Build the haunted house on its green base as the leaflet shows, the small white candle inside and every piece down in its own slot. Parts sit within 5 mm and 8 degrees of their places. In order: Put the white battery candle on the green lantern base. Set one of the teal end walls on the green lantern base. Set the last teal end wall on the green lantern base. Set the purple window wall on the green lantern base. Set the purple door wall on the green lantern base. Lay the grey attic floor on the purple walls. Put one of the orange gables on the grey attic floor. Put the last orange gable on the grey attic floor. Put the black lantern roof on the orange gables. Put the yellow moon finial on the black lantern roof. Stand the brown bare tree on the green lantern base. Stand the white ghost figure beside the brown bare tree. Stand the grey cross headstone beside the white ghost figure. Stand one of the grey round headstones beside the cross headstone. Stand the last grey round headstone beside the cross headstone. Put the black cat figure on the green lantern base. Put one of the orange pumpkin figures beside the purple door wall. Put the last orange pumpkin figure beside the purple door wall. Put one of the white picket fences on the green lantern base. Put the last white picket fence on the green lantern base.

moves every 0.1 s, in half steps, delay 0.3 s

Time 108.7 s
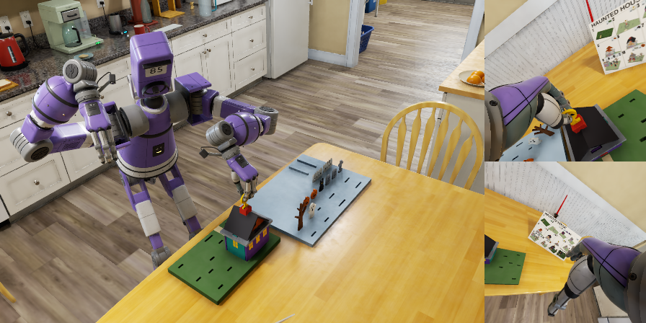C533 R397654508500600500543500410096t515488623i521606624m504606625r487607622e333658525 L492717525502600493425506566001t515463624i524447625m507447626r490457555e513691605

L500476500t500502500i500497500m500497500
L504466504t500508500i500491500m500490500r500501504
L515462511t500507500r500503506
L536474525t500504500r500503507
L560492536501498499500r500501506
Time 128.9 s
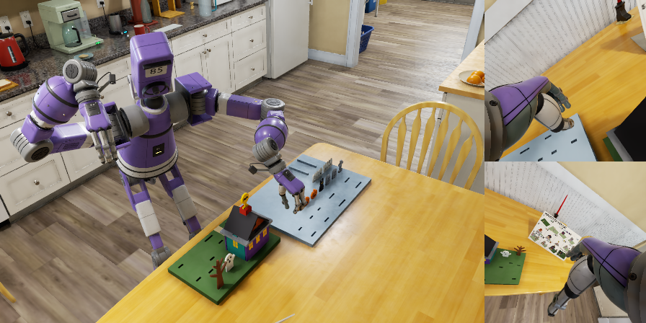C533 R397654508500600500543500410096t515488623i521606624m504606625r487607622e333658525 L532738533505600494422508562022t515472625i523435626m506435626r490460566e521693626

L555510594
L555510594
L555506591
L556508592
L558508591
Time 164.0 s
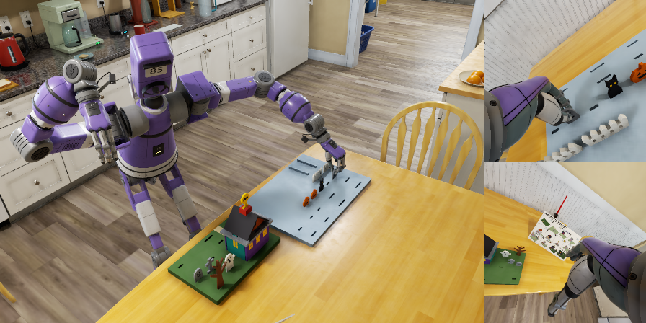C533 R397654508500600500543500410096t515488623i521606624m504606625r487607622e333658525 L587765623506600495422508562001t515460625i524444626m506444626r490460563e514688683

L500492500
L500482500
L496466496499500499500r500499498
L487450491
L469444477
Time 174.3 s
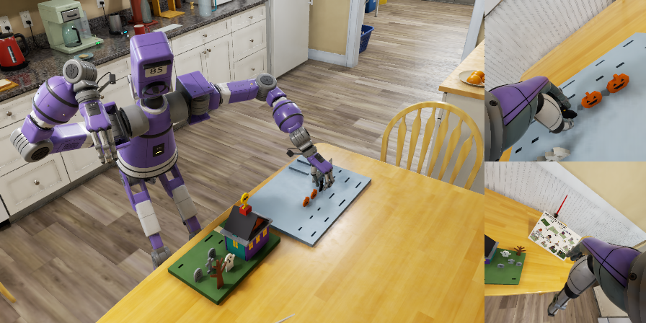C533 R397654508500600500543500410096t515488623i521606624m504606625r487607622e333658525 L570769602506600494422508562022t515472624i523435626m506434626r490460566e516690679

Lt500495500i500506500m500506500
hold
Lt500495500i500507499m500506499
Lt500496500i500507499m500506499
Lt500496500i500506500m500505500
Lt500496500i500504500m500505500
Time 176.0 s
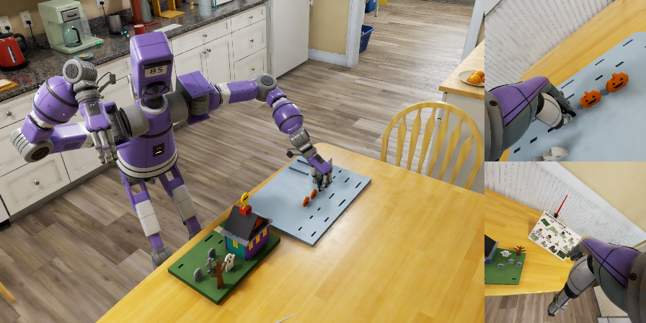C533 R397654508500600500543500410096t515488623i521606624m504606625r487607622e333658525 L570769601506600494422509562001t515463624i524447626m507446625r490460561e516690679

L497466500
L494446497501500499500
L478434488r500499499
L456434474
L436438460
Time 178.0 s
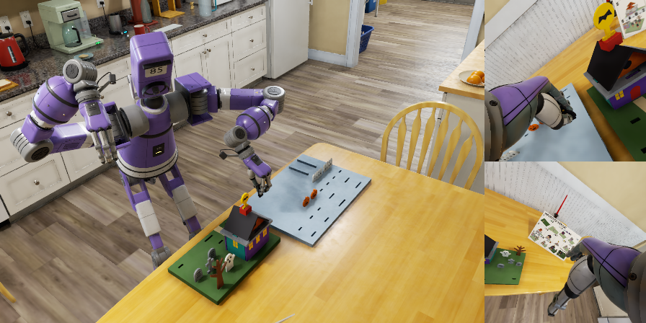C533 R397654508500600500543500410096t515488623i521606624m504606625r487607622e333658525 L504743564507600495422509562001t515463624i524447626m507446625r489457556e524690648

L406512449e458524383
L410514447e450524392
L411516440e440518394
L417520434e438496399
L420520427e431492407
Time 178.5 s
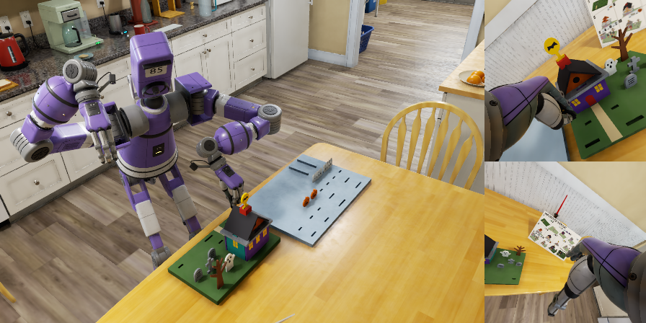C533 R397654508500600500543500410096t515488623i521606624m504606625r487607622e333658525 L478745551507600495422509562001t515463624i524447626m507446625r489457556e518696616

L427518422e429502421
L429518421e423514430
L433520419e424514438
L436520419e423508445
L436520416e417514451
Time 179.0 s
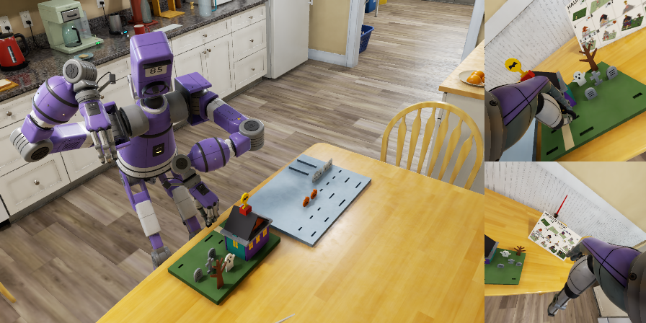C533 R397654508500600500543500410096t515488623i521606624m504606625r487607622e333657525 L457750531507600495422509562001t515463624i524447626m507446625r489457556e500697590

L440522423t503487496m499506497e418524462
L449526431e422528472
L459528444e436526482
L473532459e449532491
L486530477e469530498
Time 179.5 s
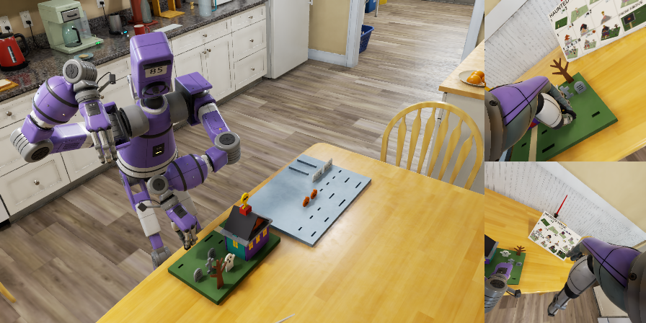C533 R397654507500600500543500410096t515488623i521606624m504606625r487607622e333658525 L439756510507600496422508562001t516463624i524447626m506446625r489457556e478701575

L495526490e486526503
L500520497e496520504
hold
hold
hold
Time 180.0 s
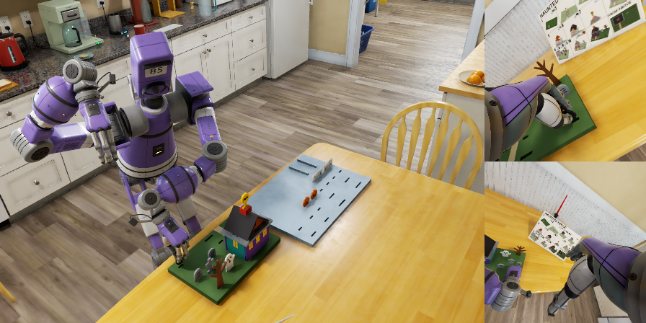C533 R397654508500600500543500410096t515488623i521606624m504606625r487607622e333658525 L434763503507600495422508562001t516463624i524447626m506446625r489457556e466708573

L503502500499498501500
L506504500499494507500
L504506498499494510500
L501508499
L500510500
L500512500
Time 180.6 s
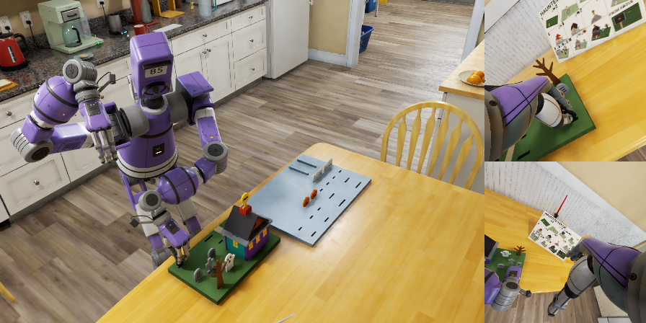C533 R397654508500600500543500410096t515488623i521606624m504606625r487607622e333658525 L434764502505600495421507561001t516463624i524447626m506446625r489457556e466710573

L500512500
L500512500
L500510500
hold
L501504501
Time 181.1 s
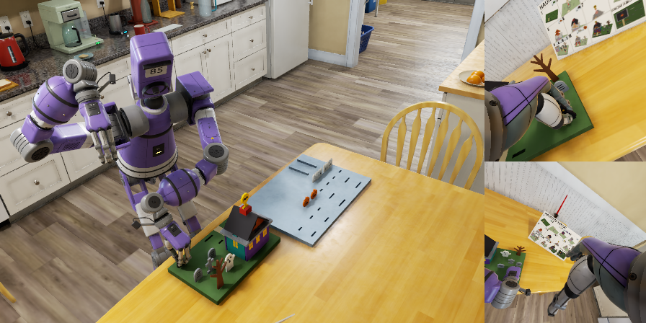C533 R397654508500600500543500410096t515488623i521606624m504606625r487607622e333658525 L434767502503600494420505560001t516463624i524447626m506446625r489457556e466712574

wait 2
L500502500t501491497i499506498m500504499
Lt500497499i500502499m500501499
L500500500t500501500i500499500m500499500
L500498500t500501500i499498500
L500488500t500502500i500498500m500498500
L500476500t500502500i500498500m500497500
L501456501t500506500i500492500m500493500r500501502
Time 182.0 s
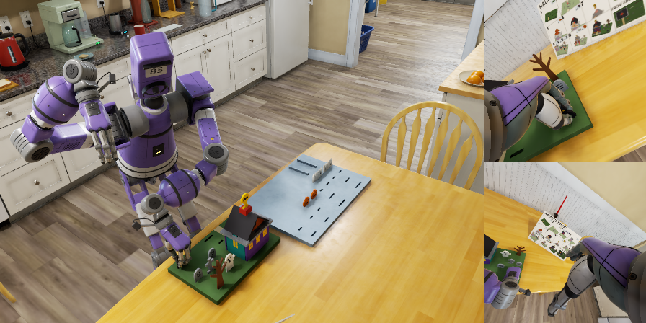C533 R397654508500600500543500410096t515488623i521606624m504606625r487607622e333658525 L434768502503600494420505560003t516464624i524446626m506445625r489457556e466712574

L503442503t500507500i500490500m500492500r500501505
L511436515t500504500r501501505e525468499
L521438533t500502500i500497500m500496500r501501505e544466505
L538446554r500501505e566460514
L550454573r500501505e582460526
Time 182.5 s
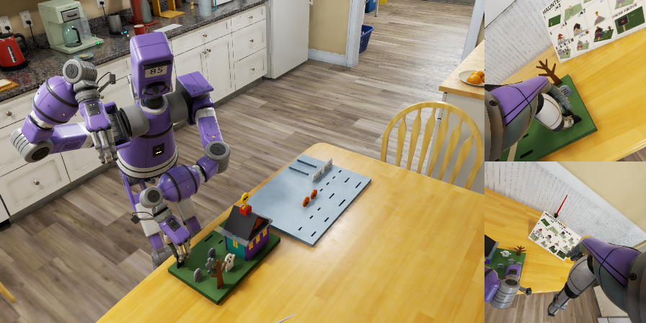C533 R397654508500600500543500410096t515488623i521606624m504606625r487607622e333658525 L435759503502600494420506560017t515470624i524438626m506438625r489458558e468709573

L559460581e588450534
L560470582e581442539
L564476584500500497500e578440548
L567480586500500494500e576454556
L570486583500500494500e568476562
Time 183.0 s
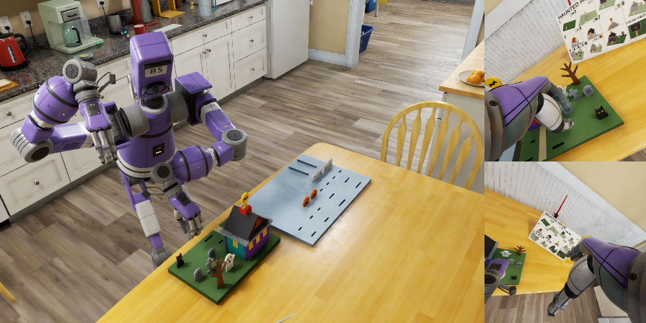C533 R398654508500600500543500410096t515488623i521606624m504606625r487607622e333658525 L445745518502600493420506560022t515472624i524435626m506434625r490460566e486698579

L574490579498500493500e568486571
L584494574497500492500e570486583
L586498563497500492500e565490589
L593504553498500493500e557496598
L598510544497500492500e551496604
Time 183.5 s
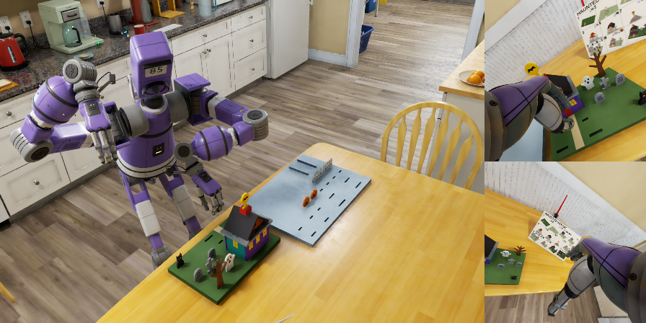C533 R397654507500600500543500410096t515488623i521606624m504606625r487607622e333658525 L463740540507599491421511560022t515472624i524435626m506434625r490460566e506688595

L602516537495500493500e540496604
L603520532494500492500e534504610
L599518534494500492500e521504604
L599522540495500490500
L595520544494502492500
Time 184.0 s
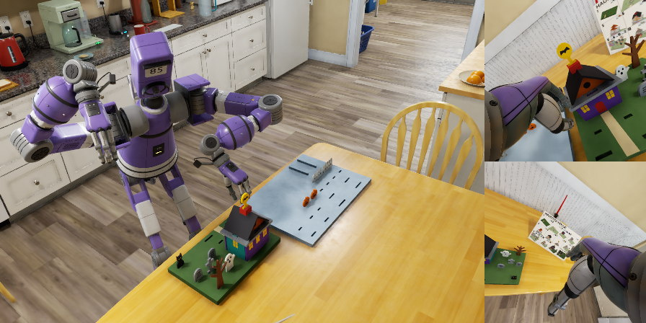C533 R397654507500600500543500410096t515488623i521606624m504606625r487607622e333658525 L489742553514598487422519560022t515472624i524435626m506434625r490460566e521686622

L594518548494502492500
L594518554494500492500
L593518556494500492500e485500603
L589516557494500492500e480494593
L589516560494500492500
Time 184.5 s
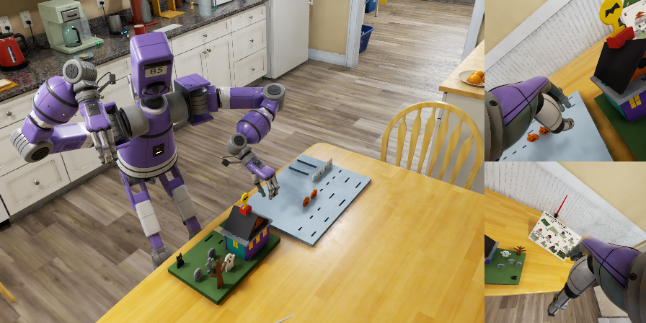C533 R397654507500600500543500410096t515488623i521606624m504606625r487607622e333658525 L515747564521596482425528560022t515472624i524435626m506434625r490460566e524688651

L586518560495500493500
L585518559495500493500
L576516553495500493500
L566516550497500494500
L553518540497500497500
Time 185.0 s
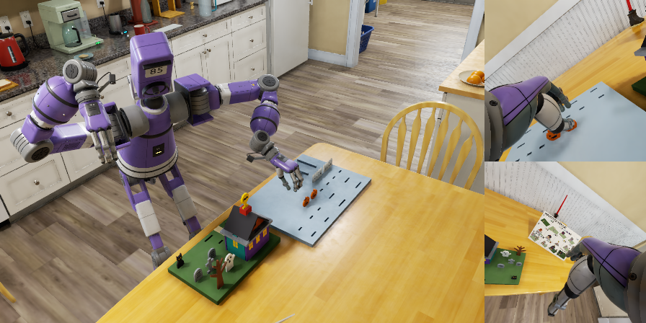C533 R397654508500600500543500410096t515488623i521606624m504606625r487607622e333658525 L540752580528593477427536558022t515472624i524435626m506434625r490460566e518689675

L542518531497500497500
L526518519
L513516509
L503510503
hold
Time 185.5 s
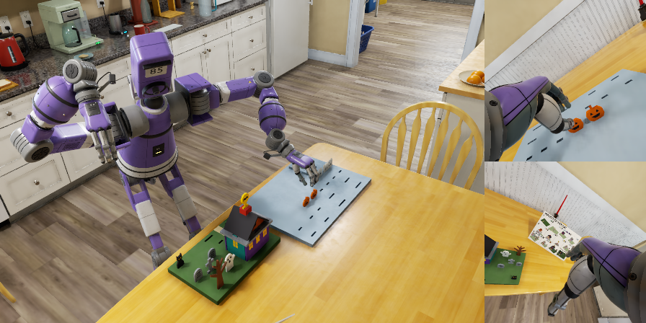C533 R397654508500600500543500410096t515488623i521606624m504606625r487607622e333658525 L556756591531591474429541557022t515472624i524435626m506434625r490460566e513689685

hold
hold
Lt500494500i499497500m498496500
Lt500493500
Lt500492499i499496500m499496500
Lt501491498i498496500m500495500
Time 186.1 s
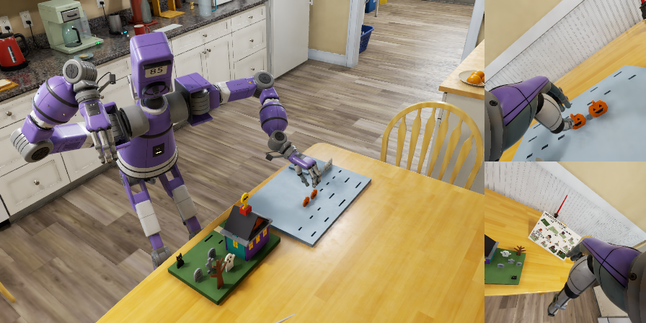C533 R397654508500600500543500410096t515488623i521606624m504606625r487607622e333658525 L558758593532591474429541557022t515472624i524435626m506434625r490460566e513689684

Lt501491498i498496500m500495500
Lt501492498i498495500m500495500
Lt501492498i499495500m500495500
Lt501494499i500495500m500495501
Li500495500m500495500
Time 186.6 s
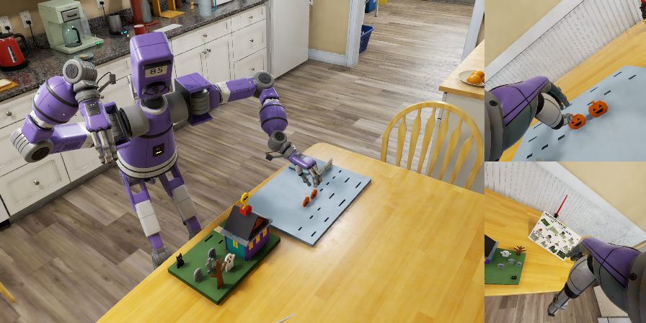C533 R397654508500600500543500410096t515488623i521606624m504606625r487607622e333658525 L558758593532591474429541557017t516460623i521429626m505427625r490460566e513689684

Li501495500m499495500
Li500495500
Li500496500m500498500
L500504500
L500518500
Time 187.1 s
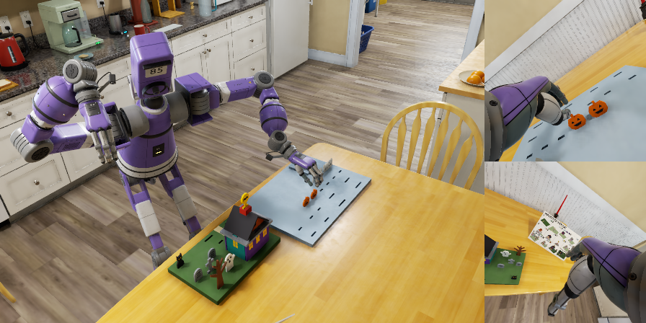C533 R397654508500600500543500410096t515488623i521606624m504606625r487607622e333658525 L558758593532591474429541557015t518452621i521422626m504420625r490460566e513689684

L500532500
L500540500
L500542500
L499538499
L500530500
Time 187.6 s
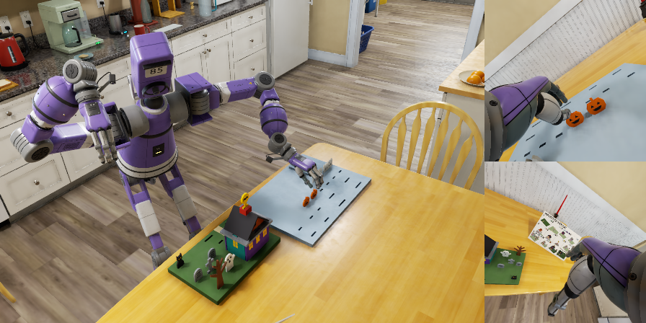C533 R397654508500600500543500410096t515488623i521606624m504606625r487607622e333658525 L558761593532591474429541557019t518451621i521417626m504417625r490460566e514689683

L499518501
hold
hold
hold
Lt502493496i501505500m499503501
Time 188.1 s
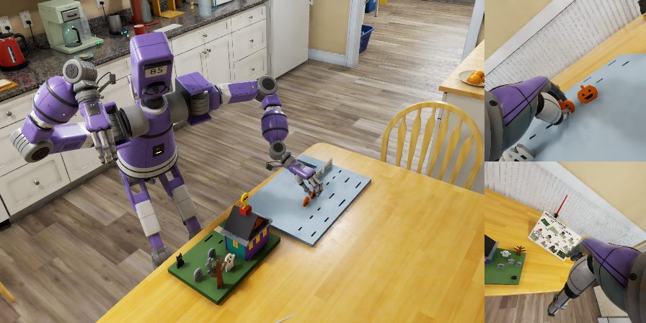C533 R397654507500600500543500410096t515488623i521606624m504606625r487607622e333658525 L558770592532591474429541557019t518451621i521417626m504417625r490460566e516691678

Li501503501
Li501503501m499503501
Li500503501m500503501
Li500505500m500503501
Li500505500m500504501
Li500505500m500504500
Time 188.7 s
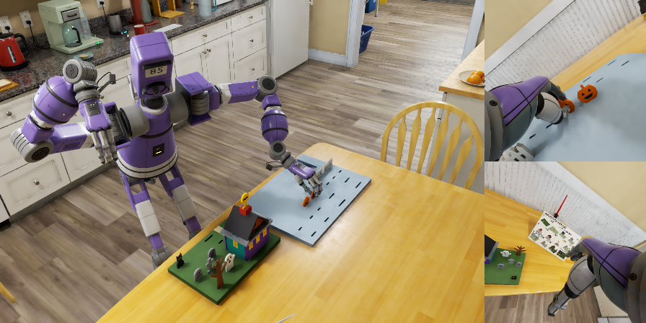C533 R397654508500600500543500410096t515488623i521606624m504606625r487607622e333658525 L557770593532591474429541557010t519445618i522420626m503420626r490460566e516691678

Li500505500m500505500
Li500505499m500505499
L500502500t499499500i500506499m500505499
Lt499498499m500505499
Lt499496499m501505500
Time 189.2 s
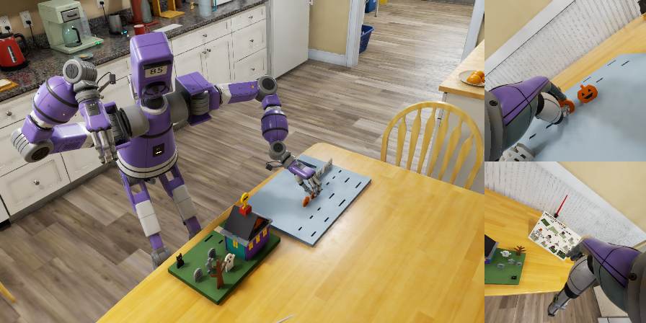C533 R397654508500600500543500410096t515488623i521606624m504606625r487607622e333658525 L557770593532591474429541557003t519445617i522427627m503426627r490460566e516691678

Lt499495498i499505499
Lt498494497
hold
hold
L500498500
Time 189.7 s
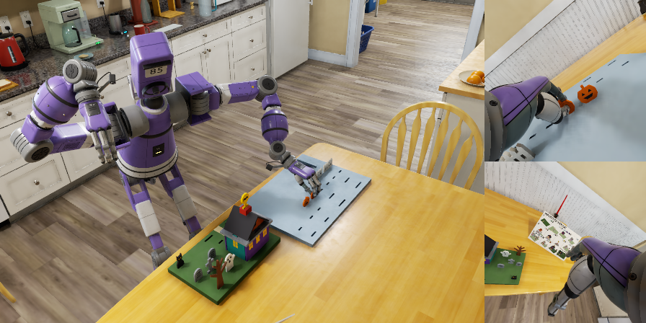C533 R397654508500600500543500410096t515488623i521606624m504606625r487607622e333658525 L557770592532591474429541557000t519444618i522429626m504430627r490460566e516691678

L500488500
L500474500
L500454500
L498432496
L490416488
L479410478501500501500
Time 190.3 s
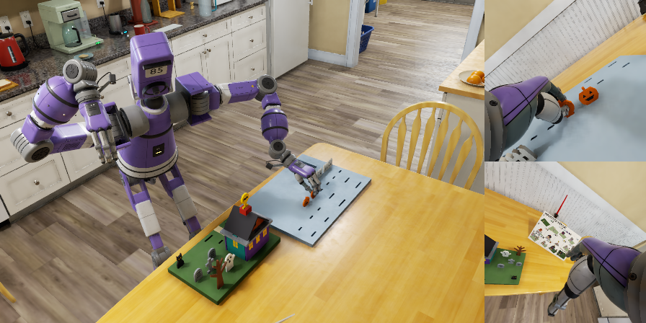C533 R398654507500600500543500410096t515488623i521606624m504606625r487607622e333658525 L557768593532591474429541557000t518444618i521429626m504430628r490460566e516691680

L463426463506502505500
L446448450510502512500
L428480442512502516500
L417504443515502519500e534496433
L409518449518504519500e532492424
